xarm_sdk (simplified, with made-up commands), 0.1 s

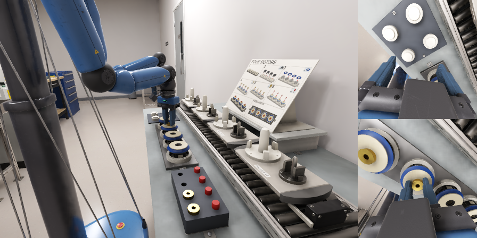R 393 65 31, 0 0 -100, 72 -69 0, 26. L 389 339 90, 0 0 -100, 72 -70 0, 94. Base. Camera 282 -776 322, 17 93 -31, 98 -19 -3
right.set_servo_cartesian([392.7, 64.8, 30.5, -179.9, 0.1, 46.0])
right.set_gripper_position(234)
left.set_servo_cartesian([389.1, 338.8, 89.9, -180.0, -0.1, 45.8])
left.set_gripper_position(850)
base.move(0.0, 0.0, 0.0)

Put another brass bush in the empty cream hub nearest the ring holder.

right.set_servo_cartesian([392.7, 64.7, 30.7, -179.9, 0.1, 46.0])
right.set_gripper_position(361)
left.set_servo_cartesian([389.2, 338.7, 89.9, -180.0, -0.1, 45.8])
base.move(0.1, 0.2, 0.0)
